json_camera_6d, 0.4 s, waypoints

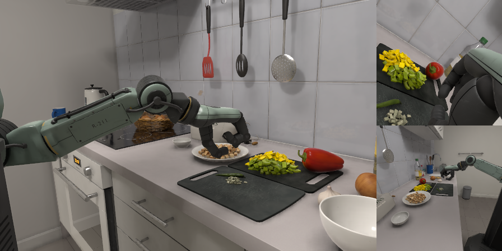R 114 67 715, 41 86 31, 82 -49 28, 5, tips 23 39 128, 24 74 131, 8 53 89, -14 49 80. Camera 1228, -4 -98 -20
{"arm": {"position": [0.114, 0.067, 0.715], "rotation": [-0.397, -0.143, 0.907, 0.822, -0.495, 0.282], "gripper": 0.005, "thumb": [0.023, 0.039, 0.128], "index": [0.024, 0.074, 0.131], "middle": [0.008, 0.053, 0.089], "ring": [-0.014, 0.049, 0.080]}}

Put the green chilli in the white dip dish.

{"arm": {"position": [0.117, 0.084, 0.766], "rotation": [-0.774, -0.060, 0.631, 0.593, -0.421, 0.687], "gripper": 0.005, "thumb": [0.023, 0.039, 0.128], "index": [0.024, 0.073, 0.130], "middle": [0.008, 0.053, 0.089], "ring": [-0.013, 0.048, 0.080]}}
